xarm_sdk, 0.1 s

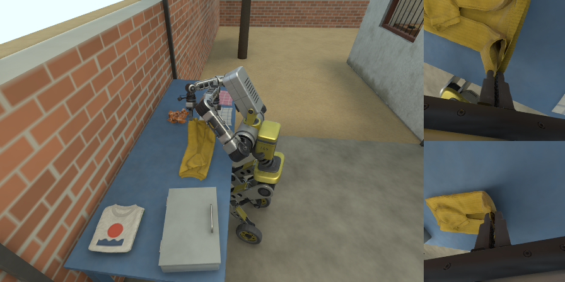R 470 -39 157, -10 33 -94, 25 -90 -35, 4. L 314 -73 157, -9 33 -94, 25 -90 -35, 3. Base. Camera -150 1060 1013, 30 -70 -65, -93 -38 -1
right.set_servo_cartesian([470.2, -38.7, 157.3, -159.7, 0.3, 15.6])
right.set_gripper_position(32)
left.set_servo_cartesian([314.0, -73.5, 157.4, -159.8, -0.1, 15.6])
left.set_gripper_position(25)
base.move(0.0, 0.0, 0.0)

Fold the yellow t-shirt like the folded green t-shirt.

right.set_servo_cartesian([463.7, -14.6, 174.0, -158.1, 0.1, 15.6])
right.set_gripper_position(0)
left.set_servo_cartesian([307.8, -49.5, 174.5, -158.3, -0.2, 15.6])
left.set_gripper_position(0)
